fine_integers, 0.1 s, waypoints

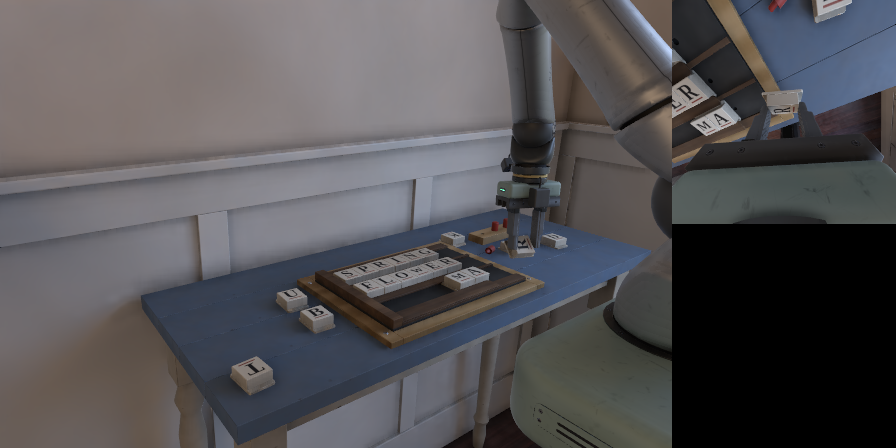R 394 -200 873, -8 4 -100, -36 -93 -1, 39. Base. Camera -154 639 1212, 78 -55 -31, -57 -82 1
39363,-20022,87340,-30615,5630,1401,3871,0,0,0

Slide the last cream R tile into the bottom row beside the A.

39729,-16796,87379,-26053,12757,5384,2983,-4,17,1
